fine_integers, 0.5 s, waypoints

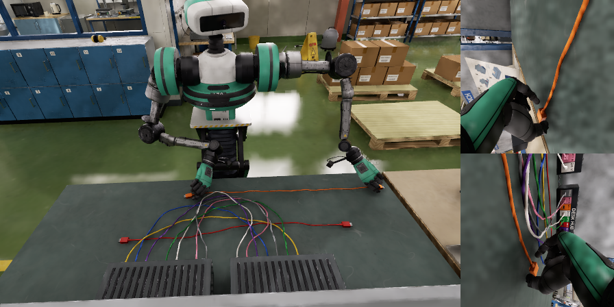R 292 -127 15, 14 -69 -71, 98 20 0, 22, tips 15 21 124, 15 73 125, 6 44 74, -10 40 66, -21 39 59. L 293 663 15, 2 71 -70, -100 4 1, 22, tips 15 -21 124, 15 -72 126, 6 -44 74, -10 -40 66, -22 -39 59. Base. Camera 1079 38 795, -81 0 -59, 2 100 -3
29175,-12724,1482,15585,19047,-6447,2170,1511,2144,12425,1497,7254,12531,647,4374,7439,-967,4000,6562,-2132,3926,5934,29296,66317,1495,-17089,17931,7342,2190,1497,-2101,12386,1511,-7231,12565,620,-4351,7415,-987,-4006,6610,-2160,-3877,5937,0,0,0

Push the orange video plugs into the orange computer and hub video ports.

29386,-13516,1027,15628,19050,-6398,2117,1504,2152,12422,1483,7195,12523,645,4385,7412,-967,3999,6502,-2072,3928,5950,29301,67107,1035,-17147,17918,7299,2193,1482,-2074,12387,1504,-7144,12539,614,-4364,7406,-998,-4023,6532,-2138,-3880,5953,21,-3,-2
